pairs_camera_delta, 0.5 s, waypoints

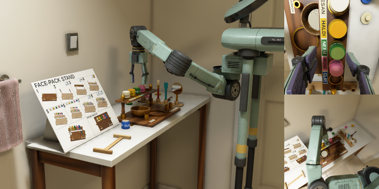R -19 -75 1871, 0 97 23, -88 -11 46, 58. Base. Camera 1324, 0 -98 -22

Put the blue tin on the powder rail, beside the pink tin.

position x=-51 y=+69 z=-191 rotation rx=-0.3 ry=+0.1 rz=-0.1 | base forward=+0 left=+0 turn_left=+0.0
